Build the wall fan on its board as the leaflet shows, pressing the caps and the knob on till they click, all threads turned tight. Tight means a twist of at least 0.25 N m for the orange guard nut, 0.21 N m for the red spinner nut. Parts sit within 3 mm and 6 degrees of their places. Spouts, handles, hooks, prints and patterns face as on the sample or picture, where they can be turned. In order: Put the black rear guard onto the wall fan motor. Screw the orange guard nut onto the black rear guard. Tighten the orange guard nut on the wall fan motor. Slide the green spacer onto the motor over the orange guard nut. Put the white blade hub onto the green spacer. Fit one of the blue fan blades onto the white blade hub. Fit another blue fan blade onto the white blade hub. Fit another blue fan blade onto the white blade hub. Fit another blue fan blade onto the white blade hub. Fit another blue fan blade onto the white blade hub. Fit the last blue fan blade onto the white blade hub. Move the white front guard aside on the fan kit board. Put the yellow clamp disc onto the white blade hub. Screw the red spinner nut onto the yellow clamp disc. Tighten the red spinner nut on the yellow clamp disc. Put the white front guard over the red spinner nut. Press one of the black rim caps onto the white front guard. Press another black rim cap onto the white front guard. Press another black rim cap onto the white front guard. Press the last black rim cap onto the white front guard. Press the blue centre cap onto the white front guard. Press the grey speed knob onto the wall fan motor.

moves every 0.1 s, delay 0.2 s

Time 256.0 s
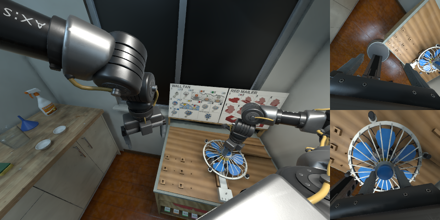C539 R594651336500600500584500555050e641562305 L485586311500600500593500536110e437487276 E478539

R505482494
R514480482500502500500
R524486470500503500500
R531496461500504500500
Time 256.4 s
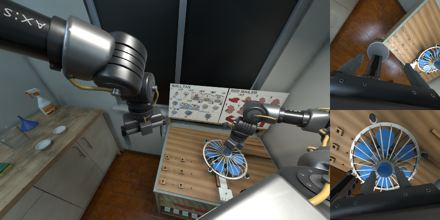C539 R595647335500600500584500555050e644559301 L485586311500600500593500536110e437487276 E478539

R534506457499505500500e519481453 Le500499500
R535512457500506500500
R534516458500506500500
R534518458500506500500
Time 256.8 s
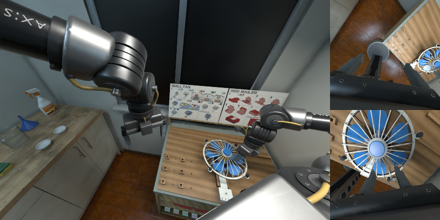C539 R607646321500600500587500550050e651552284 L485586311500600500593500536110e437487276 E478539

R532522460500506500500
R531527462500506500500e504491470
R528534466500506500500
R524540471500506500500
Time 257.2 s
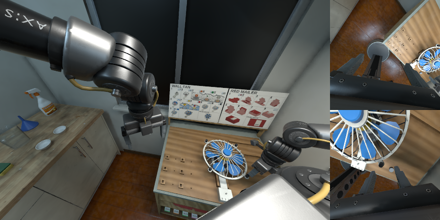C539 R619654305500600500590500543050e653545270 L485586311500600500593500536110e438487276 E478539

R519545477500505500500
R514548484500505500500
R509544490500504500500
R504535495500503500500e493518534
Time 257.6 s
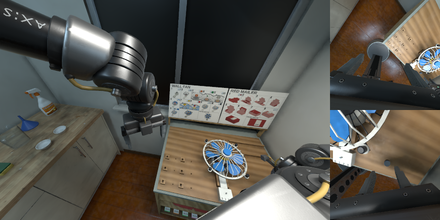C539 R628670294500600500593500536050e653549272 L485586311500600500593500536110e437487276 E478539

R501523498e494512526
R499511499e495506515
hold
hold
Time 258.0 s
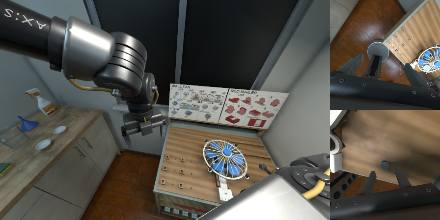C539 R630683291500600500595500532050e651554281 L485586311500600500593500536110e437488276 E478539

hold
R500506501500500500492
R499514502
R499520502
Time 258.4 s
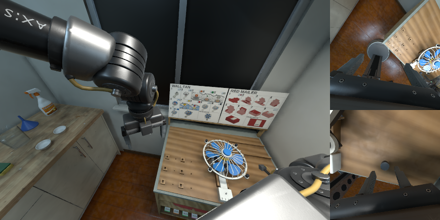C539 R630683292500600500595500532050e651555282 L485586311500600500593500536110e438487276 E478539

R499521501
R500517500
R500512499
R500506499
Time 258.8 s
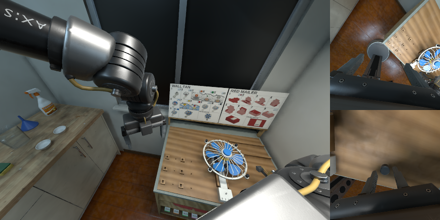C539 R630690292500600500595500532042e649561289 L485586311500600500593500536110e437487276 E478539

hold
hold
hold
R500500500500500500460
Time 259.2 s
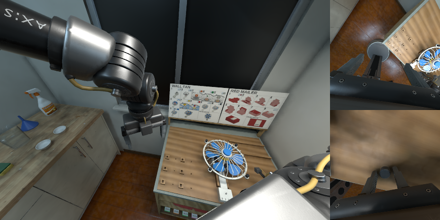C539 R630693292500600500595500532042e648562291 L485586311500600500593500536110e437487276 E478539

R500500500500500500460
R500500499500500500460
R499500499500500500468
hold
hold
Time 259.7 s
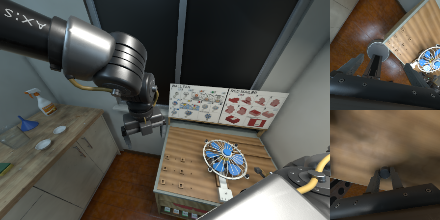C539 R630693292500600500595500532027e648562291 L485586311500600500593500536110e437487276 E478539

R499495500
R499487500
R491478500
R476472500e505484489 Le501500500
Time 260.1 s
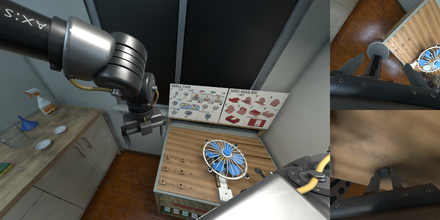C539 R629691292500600500595500532027e649560289 L485586311500600500593500536110e437487276 E478539

R461471501
R452473501
R447477503500501500500
R445480503
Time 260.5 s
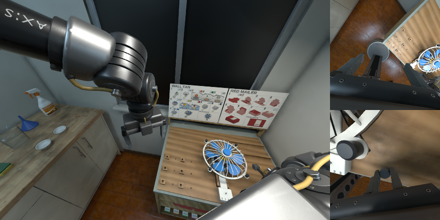C539 R617680293500600500595500532027e650556287 L485586311500600500593500536110e438487276 E478539

R444483502
R446485501
R451487501
R462490501
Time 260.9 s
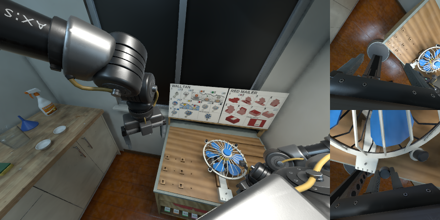C539 R596673293500600500595500531027e646563295 L485586311500600500593500536110e437487276 E478539

R476494501
R489497500
hold
R500500499
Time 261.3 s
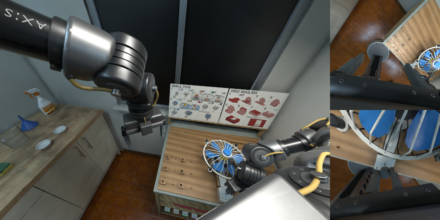C539 R585670294500600500595500532027e640570305 L485586311500600500593500536110e438487276 E478539

hold
hold
R500504500
R501509500
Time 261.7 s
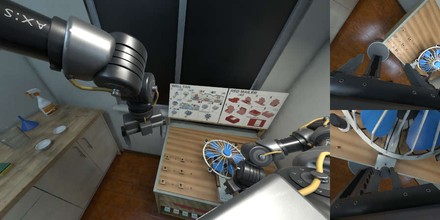C539 R585670294500600500595500531027e640570305 L485586311500600500593500536110e437487276 E478539

R502514500
R502517500
R501519500
R500520500
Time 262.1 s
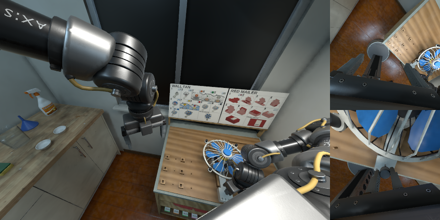C539 R586675294500600500595500531027e640572305 L485586311500600500593500536110e438487276 E478539

R500518500
R500514500
R500511500
R500508500
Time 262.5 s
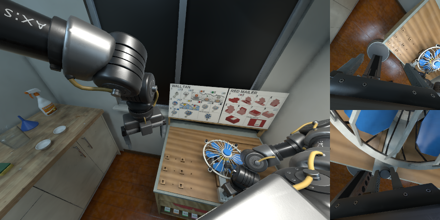C539 R586682294500600500595500531027e638575306 L485586311500600500593500536110e438487276 E478539

R499507499
R499507499e497503504
R500509499
R500511499
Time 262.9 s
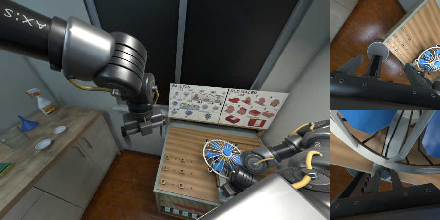C539 R586684294500600500595500531027e638576307 L485586311500600500593500536110e438487276 E478539

R500512499
R500511499
R500505499
R500500499
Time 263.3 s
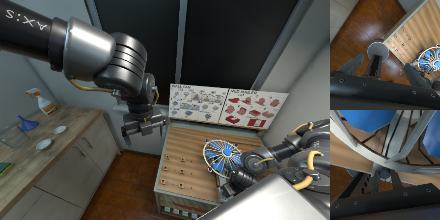C539 R586684295500600501595500531027e638576307 L485586311500600500593500536110e438488277 E478539

R500498499
R500496499500500500500
hold
hold
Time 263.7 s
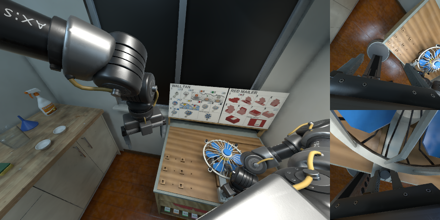C539 R586684294500600500595500531027e637576306 L485586311500600500593500536110e437487276 E478539

hold
R499497499500500500519
hold
hold
hold
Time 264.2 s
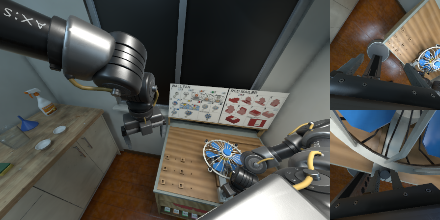C539 R586684294500600500595500531028e638576306 L485586311500600500593500536110e437487276 E478539

hold
hold
R500499501
R500492500
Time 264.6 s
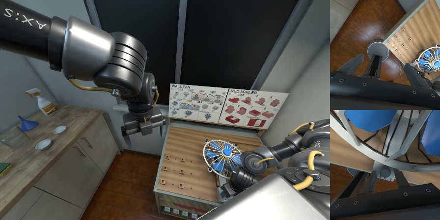C539 R586683294500600500595500531046e638576307 L485586311500600500593500536110e438487276 E478539

R503483499
R516477497
R532475494
R546477491
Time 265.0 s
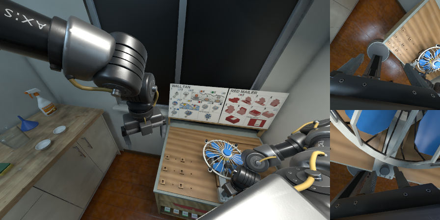C539 R588678293500600500595500531046e641571303 L485586311500600500593500536110e438487276 E478539

R553479489
R556482489
R555482490e515455446
R555483490
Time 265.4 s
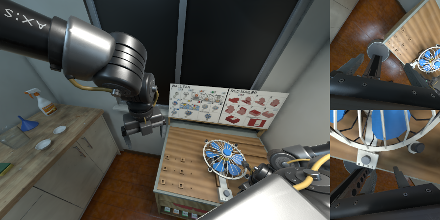C539 R607669290500600500595500531046e650553285 L485586311500600500593500536110e437487276 E478539

R554483490
R555483489
R553484490
R544487492
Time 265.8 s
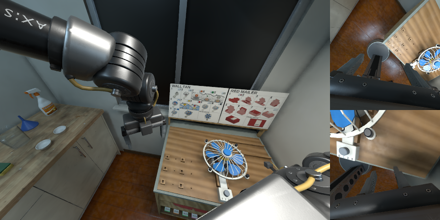C539 R628663286500600500595500531046e653538267 L485586311500600500593500536110e438487276 E478539

R532490494
R517494497
hold
hold
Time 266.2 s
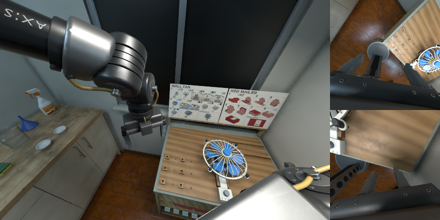C539 R642659283500600500595500531046e652531260 L485586311500600500593500536110e437487276 E478539

hold
hold
hold
hold
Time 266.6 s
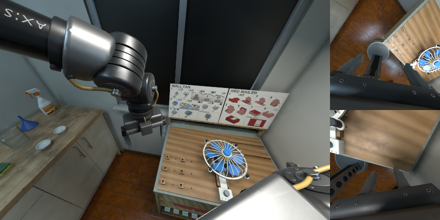C539 R642658283500600500595500531046e652531260 L485586311500600500593500536110e438487276 E478539

hold
hold
R500500500
hold
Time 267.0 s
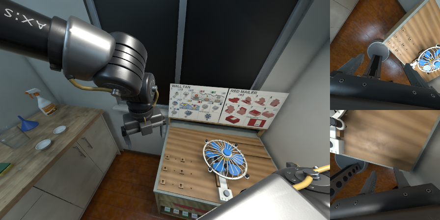C539 R642658283500600500595500531046e652531260 L485586311500600500593500536110e438487276 E478539

hold
hold
hold
hold
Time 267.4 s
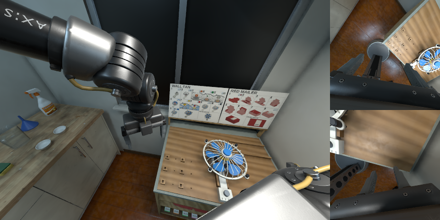C539 R642659283500600500595500531046e652531260 L485586311500600500593500536110e438487276 E478539

done
